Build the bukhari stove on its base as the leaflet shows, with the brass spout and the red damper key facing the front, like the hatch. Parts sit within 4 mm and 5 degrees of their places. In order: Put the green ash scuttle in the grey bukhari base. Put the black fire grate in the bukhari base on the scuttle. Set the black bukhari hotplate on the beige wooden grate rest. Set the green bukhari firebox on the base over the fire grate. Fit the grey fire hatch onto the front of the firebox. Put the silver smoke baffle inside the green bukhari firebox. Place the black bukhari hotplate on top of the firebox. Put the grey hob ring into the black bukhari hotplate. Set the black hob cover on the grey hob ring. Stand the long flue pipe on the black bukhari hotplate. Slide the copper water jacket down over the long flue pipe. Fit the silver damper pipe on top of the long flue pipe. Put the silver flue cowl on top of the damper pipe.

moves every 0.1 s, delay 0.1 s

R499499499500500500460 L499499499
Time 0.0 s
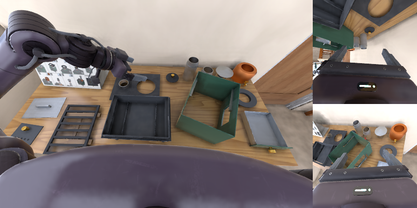C559 R623555300464563569593518532110e615538187 L482576339559567544448490585110e379554277

R503506496499501499460
R509516491496502498460
R515527486493504497500
R521537483491506497500
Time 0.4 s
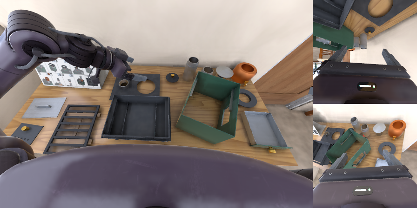C559 R626561298467566567594518529106e615537186 L482576339559567544448490585110e379554277

R524542480491506496460
R526543479490507495460e497496497
R526543479490507495468e499497499
R525543480490507495500
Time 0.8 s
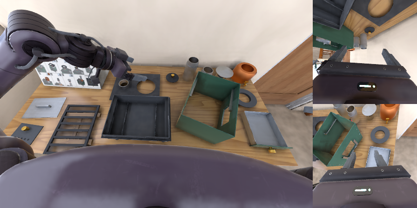C559 R637580289477577560597516517049e612535184 L482576339559567544448490585110e379554277

R525543479490507495500
R525542479491507495500 L499500499
R525542479491507494500
R525542479491508494500e504499505
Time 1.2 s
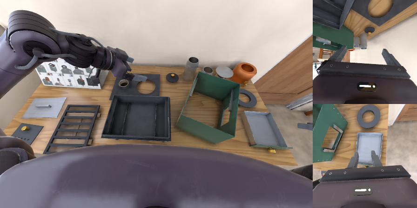C559 R649599280488586549599510505038e612532185 L482576339559567544448490585110e379554277

R524541479491508495500e506504506
R524540480492507495500
R520533483493506495500
R514523487494505496500
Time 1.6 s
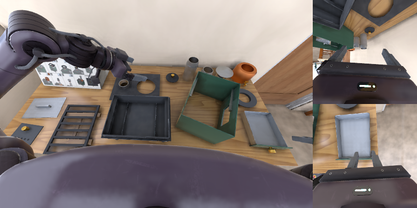C559 R660618271500593538600503493038e615533188 L482576339559567544448490585110e379554277

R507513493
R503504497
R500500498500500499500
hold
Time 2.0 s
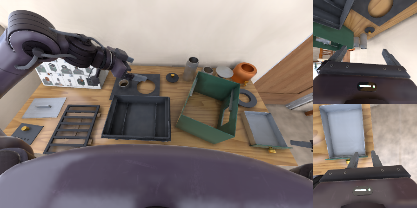C559 R663623269503594534600500490038e616533190 L482576339559567544448490585110e379554277

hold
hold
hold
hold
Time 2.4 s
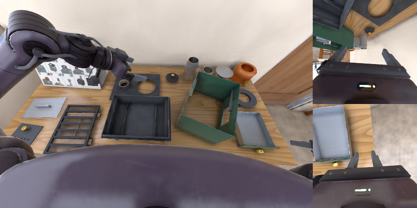C559 R663623269504594534600500490038e616533189 L482576339559567544448490585110e379554277

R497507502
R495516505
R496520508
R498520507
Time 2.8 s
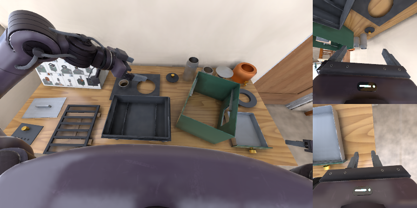C559 R662628270504594534600500490038e617533191 L482576339559567544448490585110e379554277

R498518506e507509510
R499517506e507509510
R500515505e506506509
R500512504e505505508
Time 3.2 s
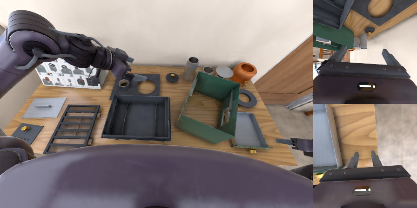C559 R662637274504594534600500490038e620537195 L482576339559567544448490585110e379554277

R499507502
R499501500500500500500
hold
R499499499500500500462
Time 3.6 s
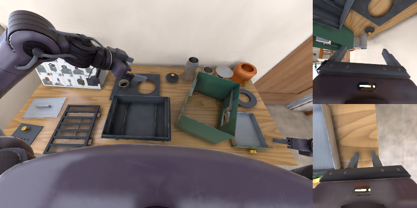C559 R662640274504594534600500490038e621538196 L482576339559567544448490585110e379554277

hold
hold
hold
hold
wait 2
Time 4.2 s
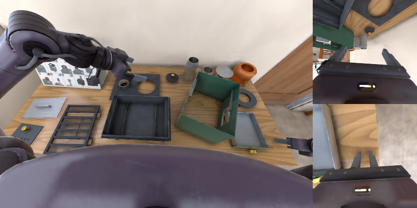C559 R662640274503594534600500490016e621538197 L482576339559567544448490585110e379554277

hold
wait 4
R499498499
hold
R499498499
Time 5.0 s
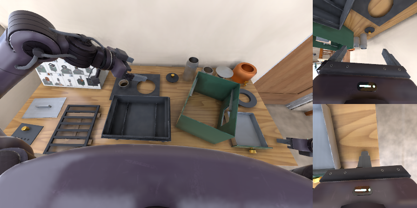C559 R662640274503594534600500490000e621538196 L482576339559567544448490585110e379554277

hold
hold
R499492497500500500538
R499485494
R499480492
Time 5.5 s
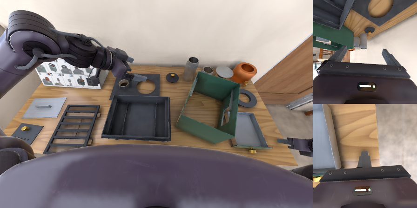C559 R661638274503594534600500490000e621537196 L482576339559567544448490585110e379554277

R499478492
R499477491
R499478492e493497490
R499482494
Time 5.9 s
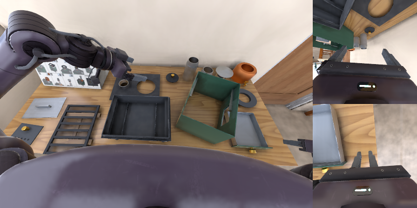C559 R661629270504594534599500490029e618534191 L482576339559567544448490585110e379554277

R499487495
R499493497
R499497498
hold
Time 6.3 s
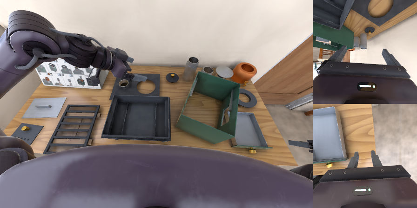C559 R661624269503594534600500490038e616533189 L482576339559567544448490585110e379554277

hold
R487499500500499500500
R473499501499499500500
R461499501498498499500
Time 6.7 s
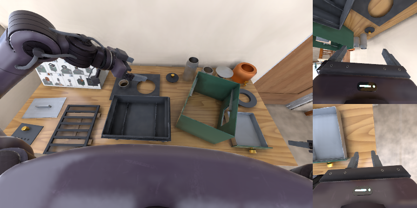C559 R659624269503594534600500491038e615533188 L482576339559567544448490585110e379554277

R455499501498498500500e491498489
R462499501499498500500e493500492
R474499501499498500500e497500497
R486499500e499501499
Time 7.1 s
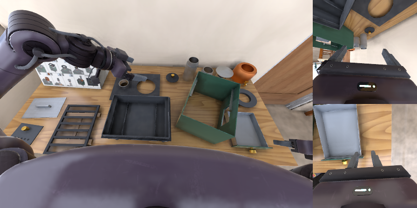C559 R642623270503595532600499493038e611532184 L482576339559567544448490585110e379554277

hold
hold
hold
hold
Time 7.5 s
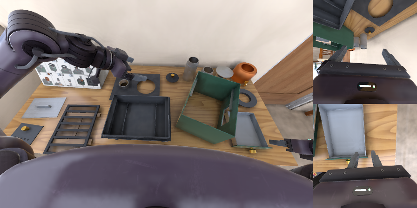C559 R639623270502595531600499494038e611532183 L482576339559567544448490585110e379554277

R500509502500501500500
R500517504
R500520506500501501500
R500521506
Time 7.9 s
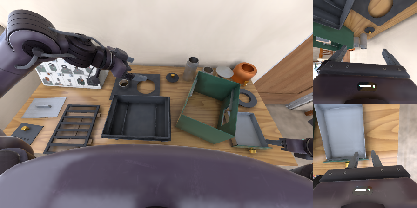C559 R639628271502595531600500493038e612532185 L482576339559567544448490585110e379554277

R500520505
R500517505e508508509
R500515504
R499512504
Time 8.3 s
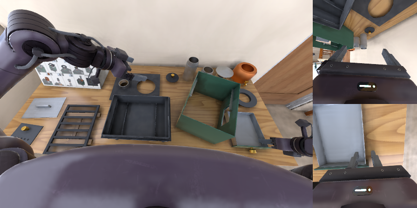C559 R639637274502595531600501493038e617535190 L482576339559567544448490585110e379554277

R499507502
hold
hold
R499498499501501500462
